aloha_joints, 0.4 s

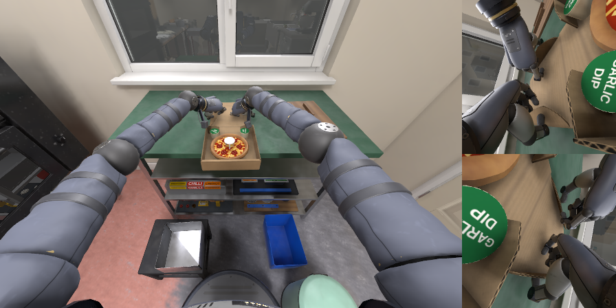R joints 85 1 -89 27 78 -40 -55, 823 -70 9, 57 -40 -72, 38 90 -20, 29, tips 16 16 107, 16 77 107, 7 44 74, -10 40 66, -21 39 59. L joints 77 13 -68 42 78 -37 -52, 814 78 18, 55 9 -83, -42 89 -18, 10, tips 19 -29 105, 18 -65 108, 6 -43 74, -10 -40 66, -21 -39 59. Torso joints 579. Base. Head 0 46. Camera 129 0 442, 70 0 -72, 0 -100 0
[1.338, 0.227, -1.192, 0.738, 1.358, -0.640, -0.904, 0.11, 0.019, -0.029, 0.105, 0.018, -0.065, 0.108, 0.006, -0.043, 0.074, -0.010, -0.040, 0.066, -0.021, -0.039, 0.059, 1.485, 0.010, -1.561, 0.468, 1.368, -0.707, -0.961, 0.30, 0.016, 0.016, 0.107, 0.016, 0.077, 0.107, 0.007, 0.044, 0.074, -0.010, 0.040, 0.066, -0.021, 0.039, 0.059, 0.579, 0.000, 0.000, 0.000, 0.000, 0.800]

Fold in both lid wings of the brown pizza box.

[1.344, 0.204, -1.226, 0.706, 1.385, -0.617, -0.893, 0.07, 0.022, -0.033, 0.106, 0.017, -0.065, 0.107, 0.006, -0.043, 0.074, -0.010, -0.040, 0.066, -0.021, -0.039, 0.059, 1.475, -0.027, -1.548, 0.400, 1.389, -0.707, -1.011, 0.33, 0.016, 0.017, 0.106, 0.015, 0.084, 0.110, 0.007, 0.044, 0.074, -0.010, 0.040, 0.066, -0.021, 0.039, 0.059, 0.579, 0.000, 0.000, 0.000, 0.000, 0.800]
